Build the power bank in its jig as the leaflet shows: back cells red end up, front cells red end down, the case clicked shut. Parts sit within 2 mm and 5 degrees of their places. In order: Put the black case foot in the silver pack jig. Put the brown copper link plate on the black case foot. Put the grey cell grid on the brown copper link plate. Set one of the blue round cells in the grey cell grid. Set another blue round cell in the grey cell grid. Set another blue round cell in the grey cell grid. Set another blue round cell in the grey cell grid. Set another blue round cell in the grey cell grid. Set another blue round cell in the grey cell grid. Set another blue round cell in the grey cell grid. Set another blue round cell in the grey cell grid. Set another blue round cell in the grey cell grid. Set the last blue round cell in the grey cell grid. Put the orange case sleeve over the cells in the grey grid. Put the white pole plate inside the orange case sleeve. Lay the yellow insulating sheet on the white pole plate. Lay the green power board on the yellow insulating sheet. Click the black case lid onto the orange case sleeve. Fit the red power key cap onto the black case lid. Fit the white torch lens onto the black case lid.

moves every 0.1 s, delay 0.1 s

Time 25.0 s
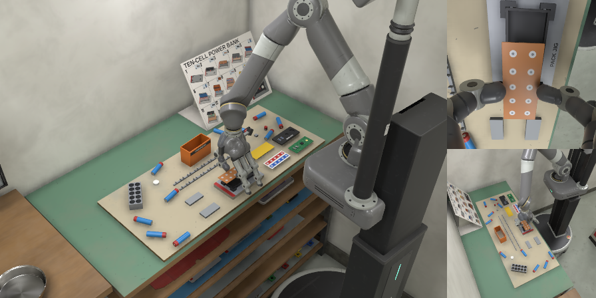C539 R508803586500600495571496430036t500469658i530602673m500528660r470603672e560650594

R508507504
hold
hold
hold
R498503500497500500500
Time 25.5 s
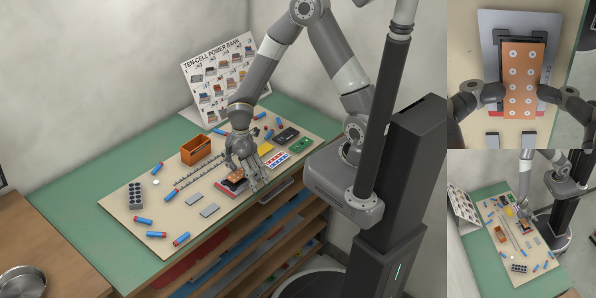C539 R513806588501600494571495430036t500469658i530602673m500528660r470603673e562651597

R497506500495501500500
R499507501496501501500
R500505500
R500503499499500501500
R500502500499500501500
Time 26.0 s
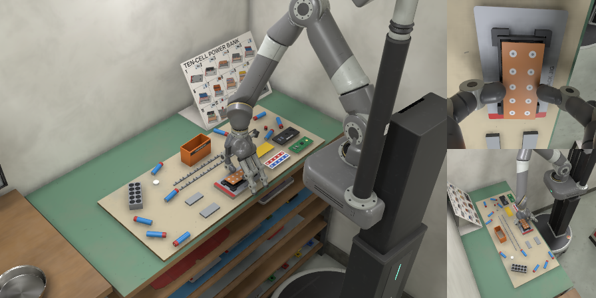C539 R512809588500599489571492430036t500469658i530602673m500528660r470603673e562655602

R499501502
R499500502500500501500
R500501501502500503500
R502501501503500505500
R503500501500500506500i500499500m500494497r500498501
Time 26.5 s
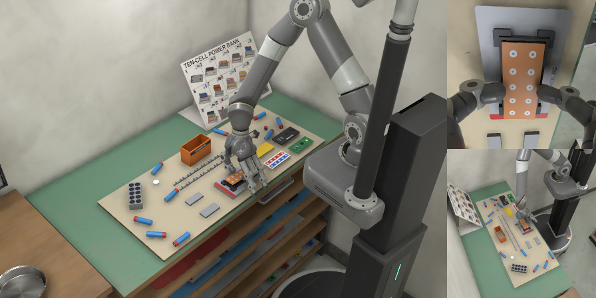C539 R512809589497599489571494430036t500469658i530602673m500528660r470603673e562655602

R503499502497500506500t500502499m500495498
R502500502497500504500t500501500m500498500r500499500
Rt500499500i500501500m500501500r500501499
Rt500498500m500503500
Rt500496500m500504500
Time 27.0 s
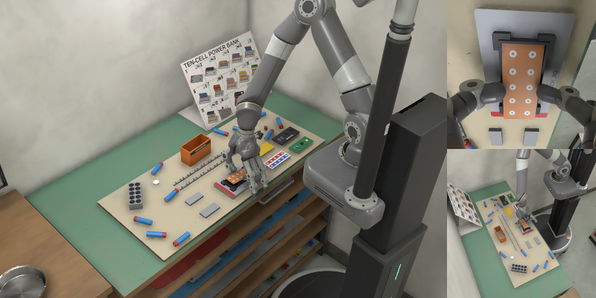C539 R513809589490599487571498430036t500469658i530602673m500528661r470601673e567654604

Rr500501500
hold
Rt500499500i500509494r500509495
Ri500515490r500514490
Ri500516489r500515490
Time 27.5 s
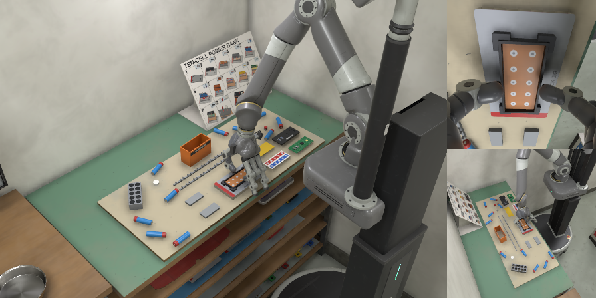C539 R513809589490599487571498430043t500466658i530604672m500532661r470605671e567654605

Ri500513490r500512491
Ri500508493r500508494
Ri500505496
R500498500500501500500i500503498r500503497
R500492500499503500500
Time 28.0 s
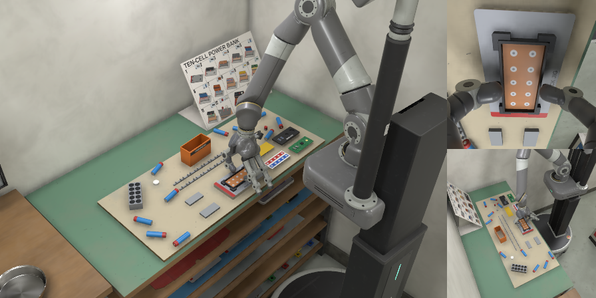C539 R513809589490599487571498430044t500465658i530623658m500532661r470623659e567654605

R497486499499508499500
R485484497499519496500
R470485493499530494500
R455488489499538493500
R444490487499542494500
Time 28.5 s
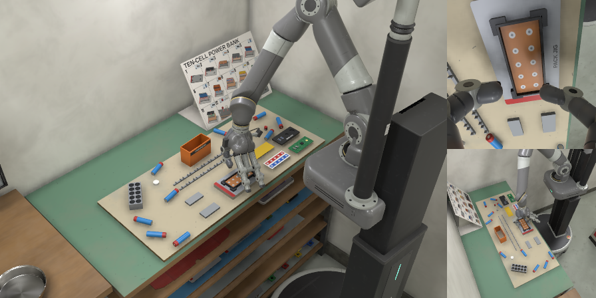C539 R506803588491599488549494413044t500465658i530624657m500532661r470624657e565651599

R438492486500541494500e457508465
R436494485500539494500e456513465
R435496484500538495500
R435497485501538496500
R436498486502537497500
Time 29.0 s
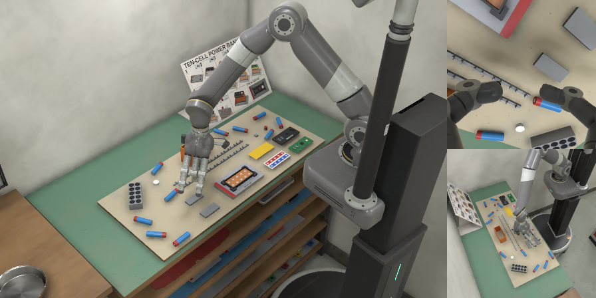C539 R473799580495600492472491404044t500465658i530624657m500532661r470624657e542657581

R436500485502536497500
R441502487501534498500
R446503489501532499500
R452503491502530499500
R457504491502527499500
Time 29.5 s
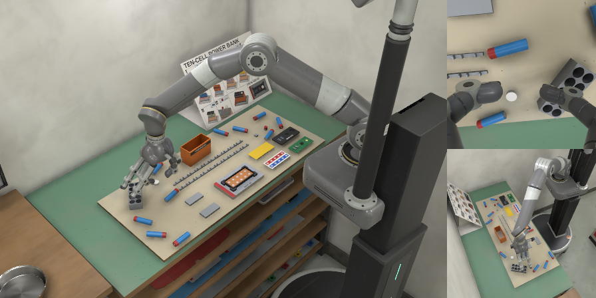C539 R439799572499600497418497443044t500465658i530624657m500532661r470624657e523675565

R461506492502525499500
R470508495502519500500
R479509497501512501500
R489506499
R496503501500501501500
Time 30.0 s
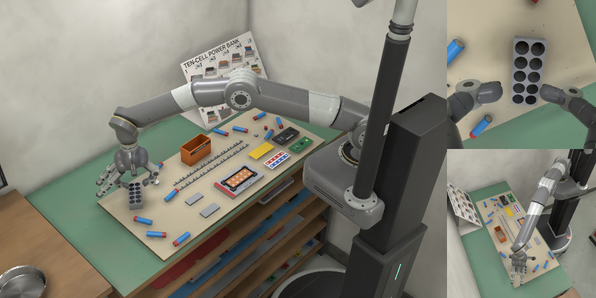C539 R421802567501600500402501481044t500465658i530624657m500532661r470624657e512698557

hold
hold
hold
hold
hold
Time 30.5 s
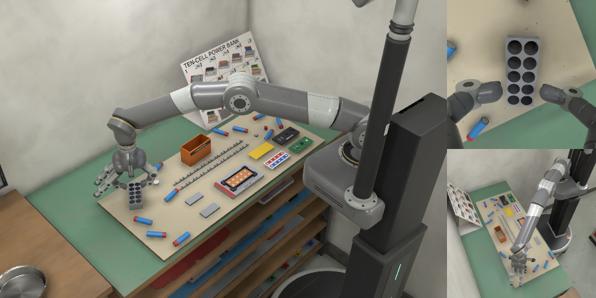C539 R419803567500600500402500482044t500465658i530624657m500532661r470624657e512700557

R501499501
hold
hold
hold
R500507499
R499514498
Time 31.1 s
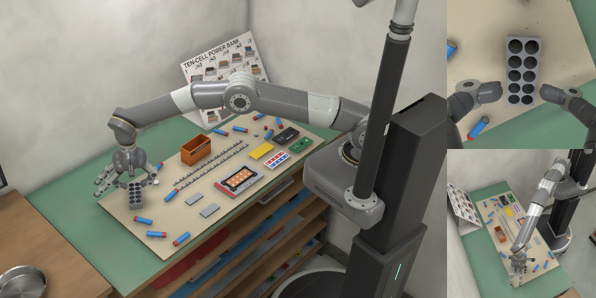C539 R420803567500600500402500482044t500465658i530624657m500532661r470624657e512699557

R499516498
R499512500
R501509500
R500506500t500506500m500495500
hold
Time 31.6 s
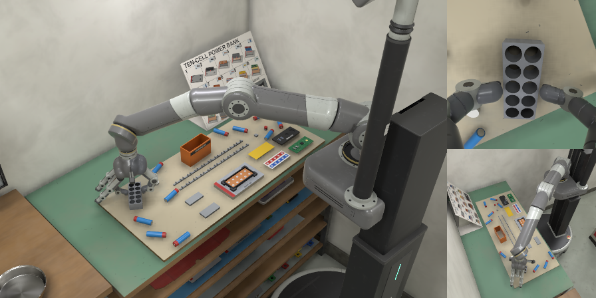C539 R419810567500600500402500482043t500466658i530624657m500532661r470624657e511704557

Rt500506500m500494500
Rt500501499m500497499
Rt500503498i500498502m500493497r500496504
Rt500506497i500494505m500489495r500493506
Rt500508497i500490508m500488495r500493506
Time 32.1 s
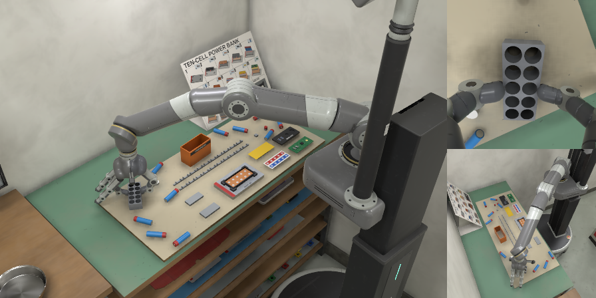C539 R419810567500600500402500482038t500468658i530623658m500529660r470623659e511705557

R501499500t500509496r500492506
R501497501i500492506m500487495r500492506
R504489501501503500500i500492505r500492506
R509481502501507500500i500492505r500492505
R520479504500511500500i500492505r500492505
